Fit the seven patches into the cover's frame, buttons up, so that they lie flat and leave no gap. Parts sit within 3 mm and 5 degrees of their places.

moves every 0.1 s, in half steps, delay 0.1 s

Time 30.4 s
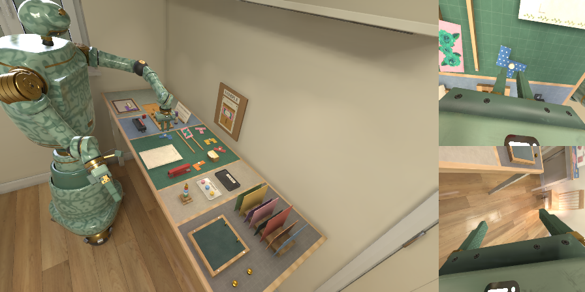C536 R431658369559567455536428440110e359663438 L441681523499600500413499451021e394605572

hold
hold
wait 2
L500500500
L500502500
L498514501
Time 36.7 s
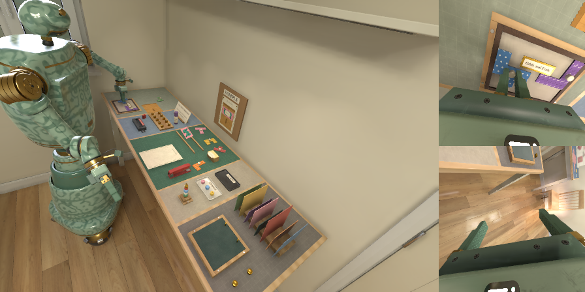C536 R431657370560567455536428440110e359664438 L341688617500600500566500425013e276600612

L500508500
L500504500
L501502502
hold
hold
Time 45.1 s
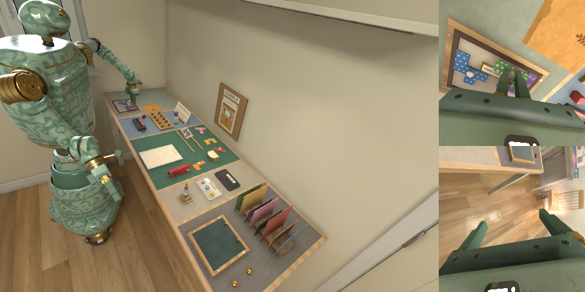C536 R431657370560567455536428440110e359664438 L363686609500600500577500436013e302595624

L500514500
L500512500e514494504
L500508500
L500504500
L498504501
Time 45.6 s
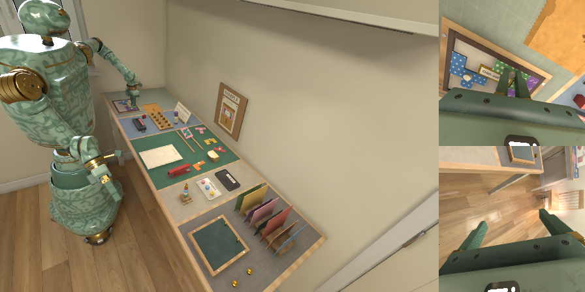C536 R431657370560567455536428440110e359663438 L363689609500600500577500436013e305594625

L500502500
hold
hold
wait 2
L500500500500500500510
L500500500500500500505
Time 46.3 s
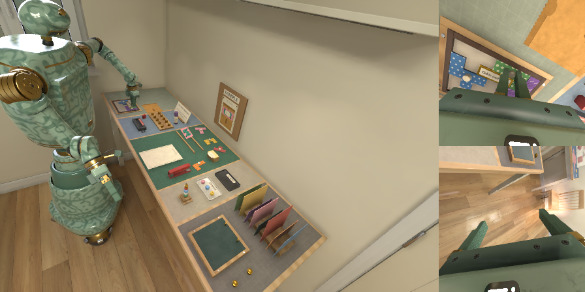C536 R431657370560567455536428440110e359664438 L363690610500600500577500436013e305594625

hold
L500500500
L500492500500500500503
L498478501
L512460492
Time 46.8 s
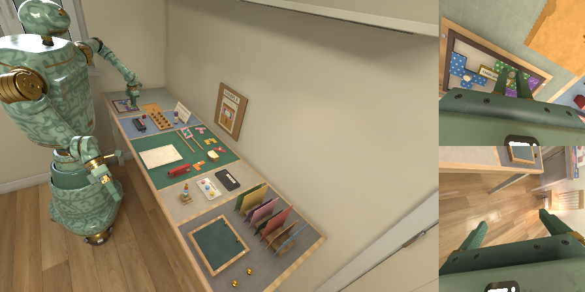C536 R431657370560567455536428440110e359664438 L363689610500600500577500436021e305594625

L535442477
L563436460
L588442444
L602452436
L609462431
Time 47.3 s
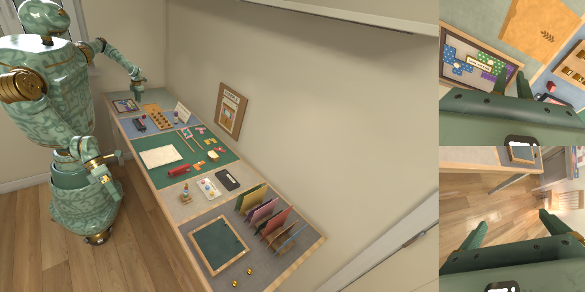C536 R431657370560567455536428440110e359664438 L377675600500600500577500436021e312594626

L610470429
L610476429e633488478
L608484430e630486467
L607490432e623488456
L594500438
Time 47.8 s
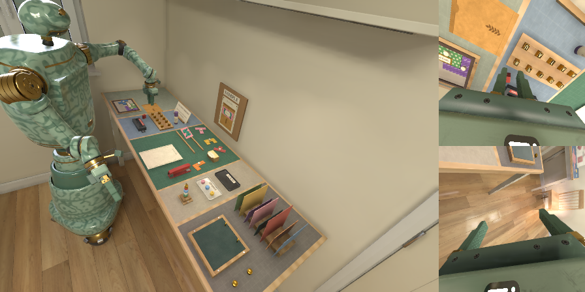C536 R431658370559567455536428440110e359663438 L406669582499600500577501436021e347592622

L579508449
L554514465
L530518481
L512514492
hold
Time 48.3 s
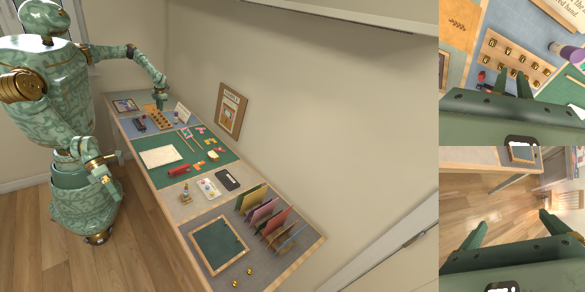C536 R431658370559567455536428440110e359664438 L421671572499600500577501436021e366593612

L500502500
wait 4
L498498501
hold
hold
L498500501
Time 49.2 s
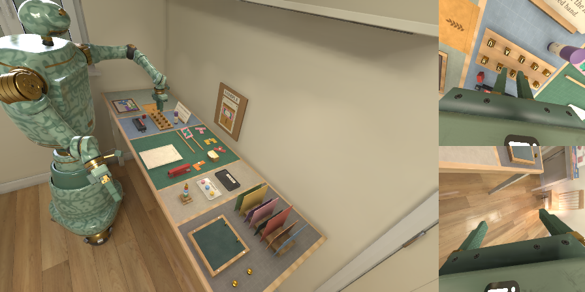C536 R431657370560567455536428440110e359664438 L422672572500600500577500436021e367593612

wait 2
B501498500
B504495501
B507492502
B510489503
B513486503
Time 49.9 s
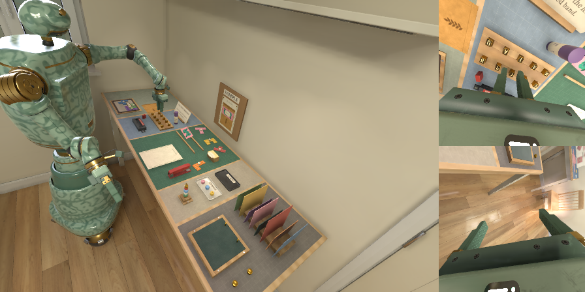C536 R433657368560567455536428440110e361664437 L423672571500600500577500437021e368593611

L500498500 B516483503
B518480504
B521477505
B523475506
B525473506
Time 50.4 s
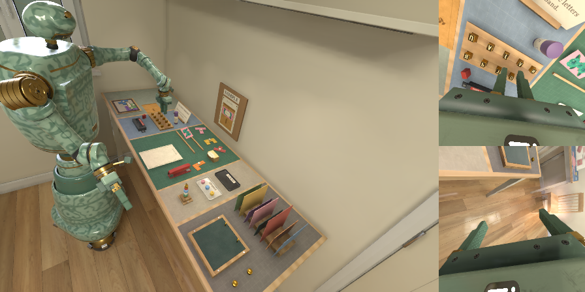C536 R444657361560567456537428441110e371664429 L431672564500600500578500438021e376593603

B526472506
B527470506
B529468507
B530467507
B530467507
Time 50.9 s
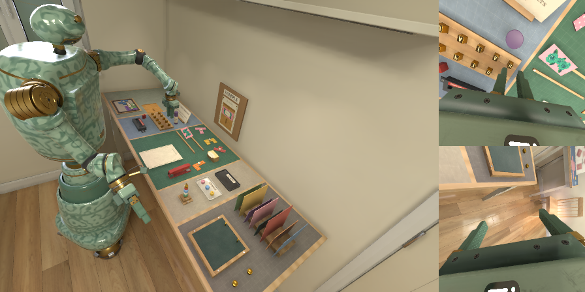C536 R462657351561567458538428442110e387664416 L444672553500600500580500439021e388593590

B530467507
B530467508
B530467507
B529468507
B529469507
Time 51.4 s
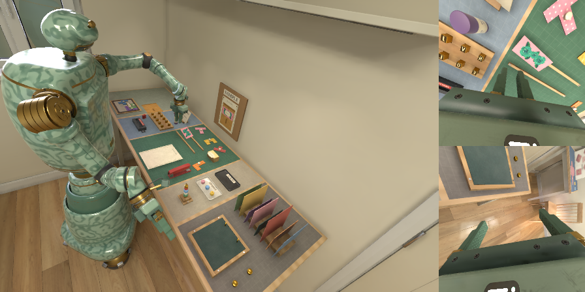C536 R483658339562567459539428443110e407664403 L460672540500600500581500442021e403593577

B527471507
B525472506
B523474505
B522476505
B519479504
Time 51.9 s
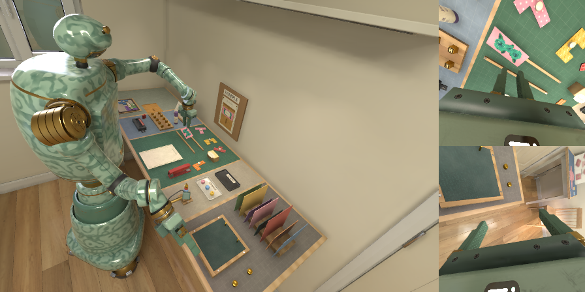C536 R502657329563567461541428444110e424664391 L474672530500600500583500444021e416593565

B517482504
B514485503
B511488503
B508491502
B505494501
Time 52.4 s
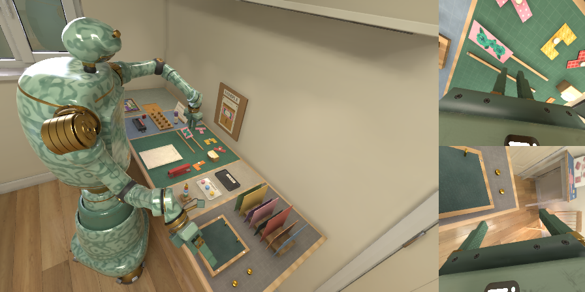C536 R513658323564567462542428444110e434664384 L483672524500600500583500445021e424593558

hold
hold
hold
hold
hold
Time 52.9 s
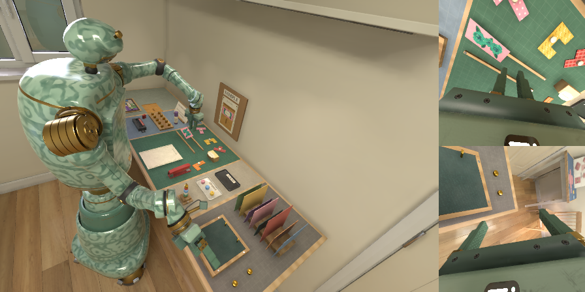C536 R515657322564567462542428444110e436664383 L484672523500600500583500445021e425593557

L511502501500508500500
L526504505500518500500
L552508507500532500500
L574514511500546500500
L590520514499558498500
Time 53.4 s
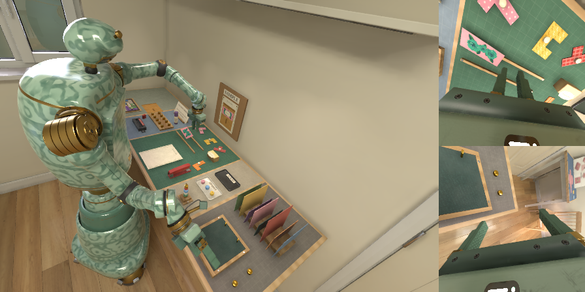C536 R515657322564567462542428444110e436664383 L490673524499600500576500435021e429595554

L599522516499564498500
L586524514501556498500
L567524509501544498500
L540524507501526498500
L516522504501512498500
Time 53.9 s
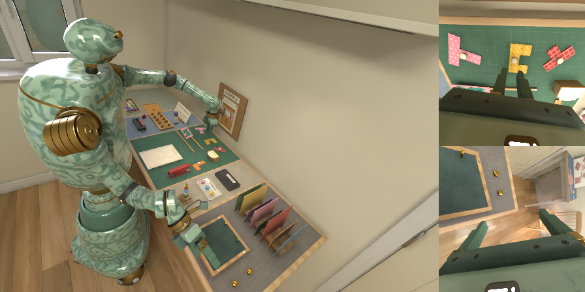C536 R515658322564567462542428444110e436664383 L512679527499600500536500407021e444603540

L502514501
L500504500
L500498500500500500500
hold
hold
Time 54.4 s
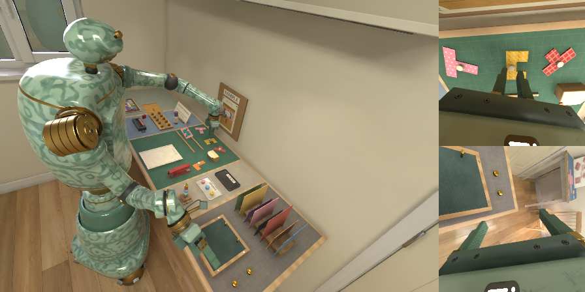C536 R515657322564567462542428444110e436664383 L514682528500600500531500405021e446605538

hold
L498514501
L498526501
L498532499
L498528499
L498522499
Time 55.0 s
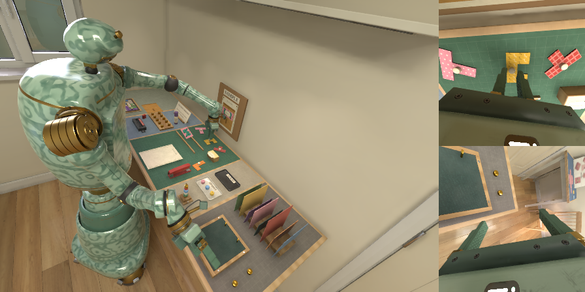C536 R515657322564567462542428444110e436664383 L514687528500600500531500405021e446608537

L498516501
L500510500
L500506500
L500502500
hold
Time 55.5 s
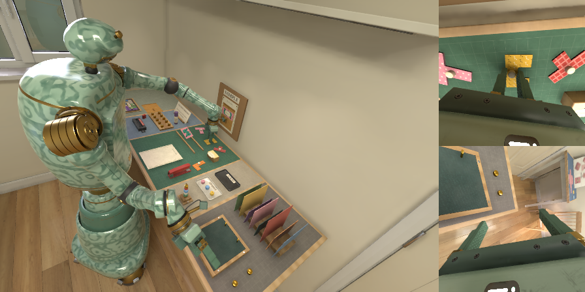C536 R515657322564567462542428444110e436664383 L513691528500600500531500405021e446610535

hold
L500500500500500500479
hold
hold
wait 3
L498486501
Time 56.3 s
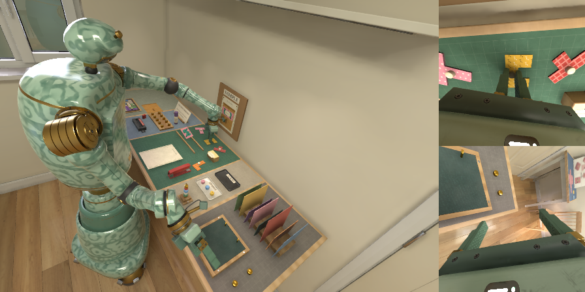C536 R515657322564567462542428444110e436664383 L514691528500600500531500405013e446611535

L494472502500498500500
L473456506500494500500e477464541
L444450515500488500500
L411454525500478500500
L388466530498472501500
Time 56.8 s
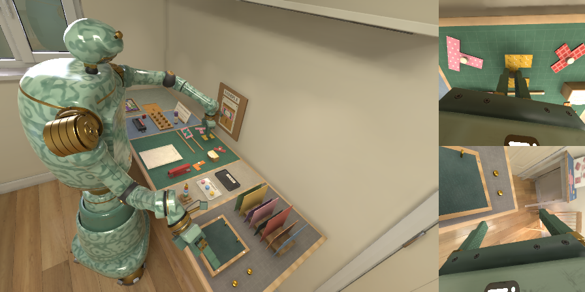C536 R515658322564567462542428444110e436664383 L506682530501600501537500407013e441604543

L374476532499470502500
L372480533499470502500
L374484534499470502500
L373486536499470502500
L372488539499470502500
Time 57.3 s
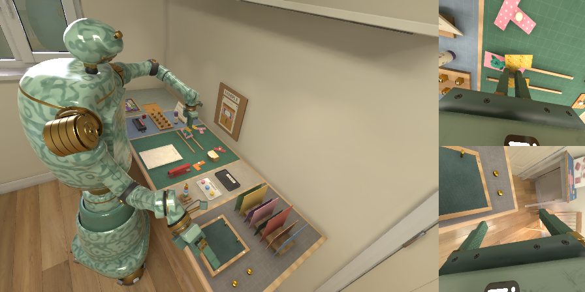C536 R515658322564567462542428444110e436664383 L474676538501600500560500420013e414597562

L374490538499470502500
L372492541501470502500
L375494542501468502500
L375494544501468502500
L377496548501470502500
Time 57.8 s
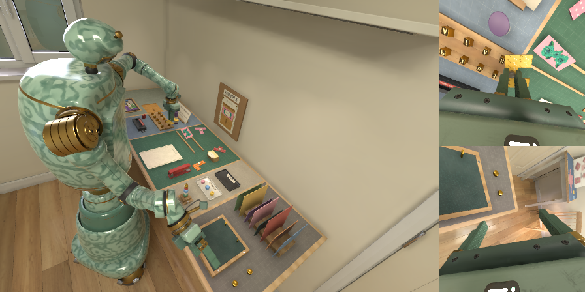C536 R515657322564567462542428444110e436664383 L442674549501600500580500440013e380594567

L375496550500470500500e365490462
L378498552500470500500e372490451
L380498551498468501500e389492444
L381500555499468502500e398488439
L384500558501470502500e414492438
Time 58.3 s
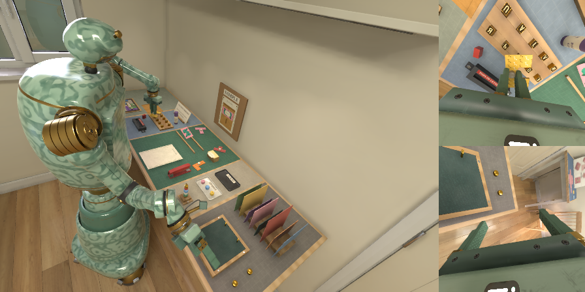C536 R515658322564567462542428444110e436663383 L410673562501600499593499464013e347591556

L384500558501470502500e428490440
L385502562501470502500e439494443
L386504564502470501500e451498450
L388504565502470501500e462502457
L389504567501470502500e471504465
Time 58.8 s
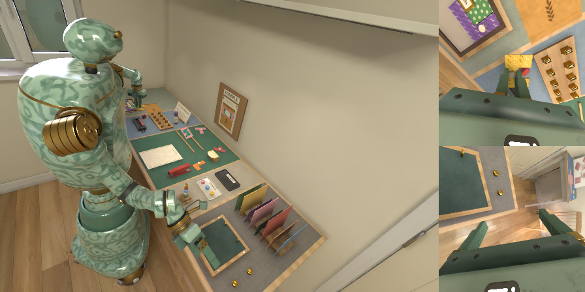C536 R515657322564567462542428444110e436664383 L380674578500600500600500491013e328589541

L391506567500470500500e483510478
L391508569502470499500e490514486
L392510570502470501500e496518495
L392514572502472501500e507526508
L398516571501472502500e515532516
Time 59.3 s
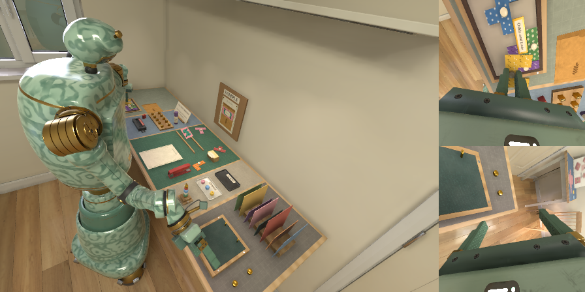C536 R515657322564567462542428444110e436663383 L352677596501600500598499518013e323593536

L405518566501474502500e525534528
L421522555502478501500
L440524543503482503500
L468524526
L487520512501496502500
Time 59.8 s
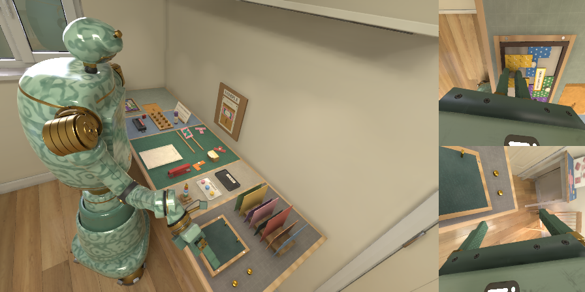C536 R515657322564567462542428444110e436663383 L330683610500600500593500538013e329601542

L499512504
hold
hold
hold
hold
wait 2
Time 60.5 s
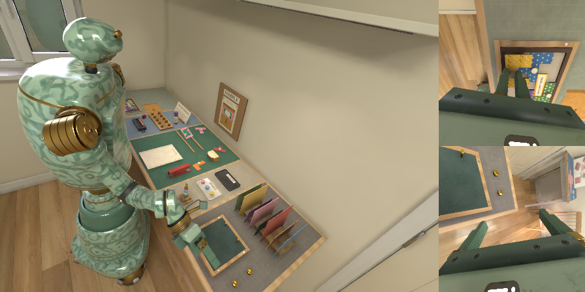C536 R515657322564567462542428444110e436663383 L330685611500600500592500538013e332604543

hold
L499508498
L499516498500502500500
L499516498
L500514500
L500512500
L500510500
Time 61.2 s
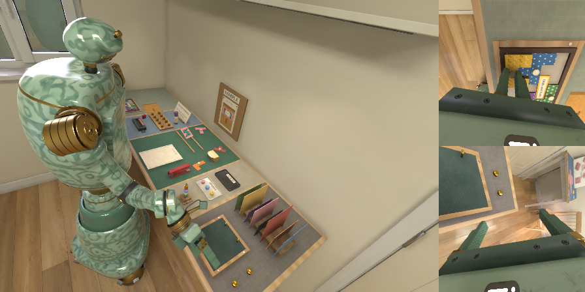C536 R515657322564567462542428444110e436663383 L330688610500600500593500537013e332606544

L500506500
L500506500
hold
L498504499
hold
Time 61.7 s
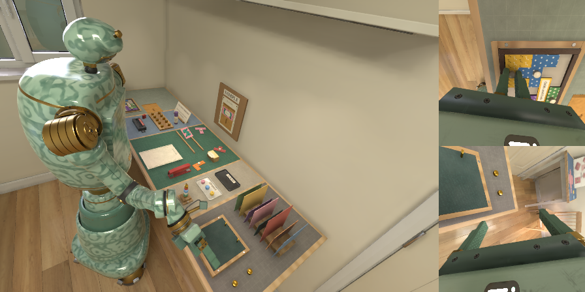C536 R515657322564567462542428444110e436663383 L330690610500600500593500537013e333607544

hold
hold
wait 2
L500500500500500500510
L500500500500500500505
hold
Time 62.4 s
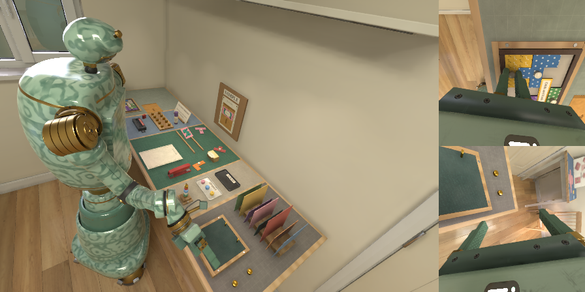C536 R515657322564567462542428444110e436663383 L330691610500600500593500537024e333607544

L500498500
L500492500
L500478500
L512464490500506500503
L536452472500516500500
